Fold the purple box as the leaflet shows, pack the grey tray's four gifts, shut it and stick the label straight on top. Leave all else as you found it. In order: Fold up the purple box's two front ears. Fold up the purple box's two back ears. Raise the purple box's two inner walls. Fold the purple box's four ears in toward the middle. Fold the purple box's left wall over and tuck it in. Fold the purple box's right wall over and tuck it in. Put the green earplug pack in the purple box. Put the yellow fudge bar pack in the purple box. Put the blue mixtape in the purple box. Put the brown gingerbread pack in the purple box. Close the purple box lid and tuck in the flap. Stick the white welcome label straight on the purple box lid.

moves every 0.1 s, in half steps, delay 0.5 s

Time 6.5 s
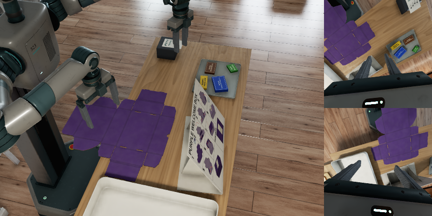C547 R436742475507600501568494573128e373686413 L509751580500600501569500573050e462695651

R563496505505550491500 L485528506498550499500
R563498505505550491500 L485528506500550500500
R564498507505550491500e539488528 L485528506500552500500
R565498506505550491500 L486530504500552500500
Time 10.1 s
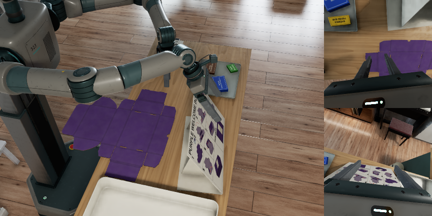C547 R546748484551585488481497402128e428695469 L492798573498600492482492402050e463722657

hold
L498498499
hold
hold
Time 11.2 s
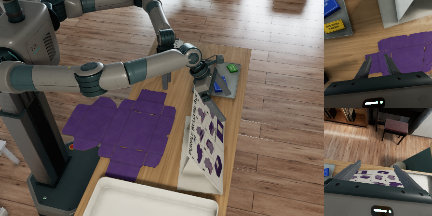C547 R549748484552584485474500403128e430696473 L492800572497600492474491404050e463723657

hold
R446500496503500506460
R397500492506500515460
R355500486506500522460
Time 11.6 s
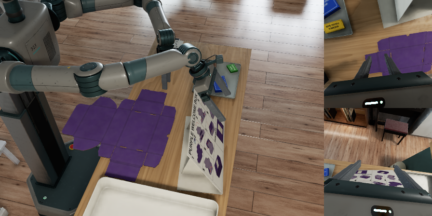C547 R549748484552584485474500404128e430696473 L491800572497600492474491404050e463723657

R339502486507500524461
R337504487508500527500e441470407
R337508489507500529500 L498498499
R339520490509500530500
R343534492509500530500
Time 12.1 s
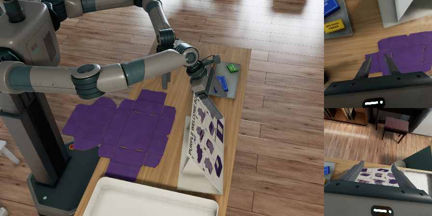C547 R541748484549586487474500404088e425692461 L491800573497600491474491404050e463723657

R350556492512500529500
R361574493513498530500
R371596494514498528500
R385608495514498528500 L498500499
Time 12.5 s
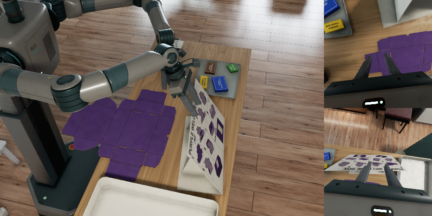C547 R515749482537592490474500404051e414687446 L491800572497600492474491404050e463723657

R394618498515500526500e474562456 L499514493
R403622498514500524500e479564464 L499530486
R417628498514500521500e484566471 L500542479
R431634497511498517500e491574479 L499546477
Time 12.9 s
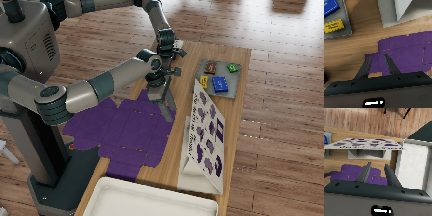C547 R492758481523597496474502403051e405691434 L491800572497600492474491404050e463723657

R451640498507500513500 L498548474
R469646499504500509500 L499548477
R485646499 L499548477
R494640499 L498546478e505522469
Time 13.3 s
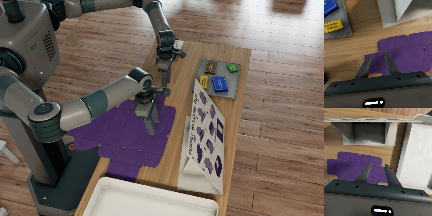C547 R476777481510599504474506404051e401701427 L491802571497600492474491404050e463725655

R497602501 L500532484
hold
hold
hold
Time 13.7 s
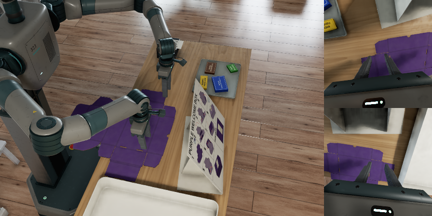C547 R469800480503600508473508404051e401714425 L491810567497600492474491404050e464730651

hold
hold
hold
hold
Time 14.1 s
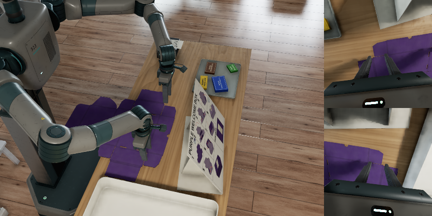C547 R468816480502600508473508404051e402721426 L492816564497600492474491404050e464732648

hold
R499498502 L498498504
R502498501
hold
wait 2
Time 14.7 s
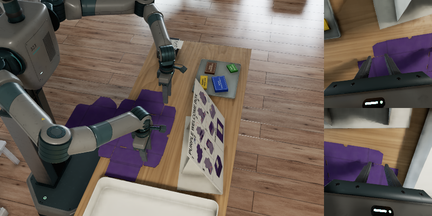C547 R468816480502600508473508404051e402721426 L492816564497600492474491404050e464732648

hold
R501544503497500501500 L503544499503500499500
R505586503496498500500 L505588498505500498500
R505612503 L504614500
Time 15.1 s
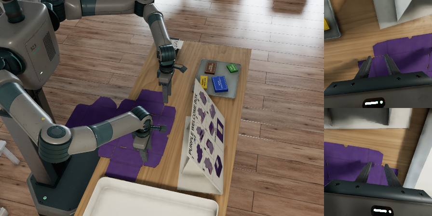C547 R469816480502600508473508404051e402721427 L492816564497600492474491404050e464732649

R505602503497500501500 L504602497
R504568514 L498568487
R505534525498500499500 L491534479
R503514524 L489514478
R503512524 L491514479497500501500
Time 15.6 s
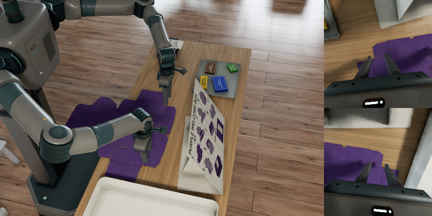C547 R469824481502600507474507404051e405727429 L492824564498600493474493404050e464738645

R501510514 L494510485
R501506514 L496506491
R501502514 L496502491
R501498514 L496498491
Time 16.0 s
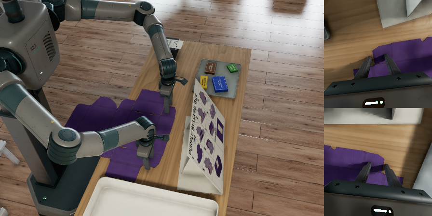C547 R470833482502600505473505404050e407731433 L493833563499600495474495404050e464742642

R501492514 L495492493
R501486514e502488501 L495486493
R501478514 L494478490
R499470515 L492472489
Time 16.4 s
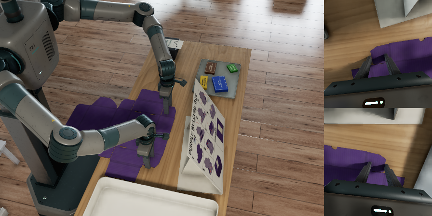C547 R471833482501600504474504404051e407731433 L492833562499600496474495404050e464742641

R499466518 L491468486
R498466520 L491468484
R501476519 L492474485
R500486516 Le504488493
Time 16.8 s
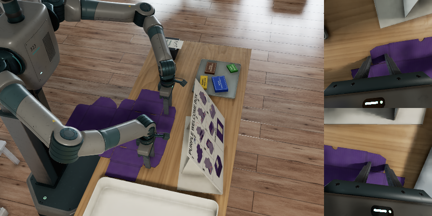C547 R471833483501600504474505404052e408730433 L492833562499600496474495403051e464741642

hold
hold
hold
hold
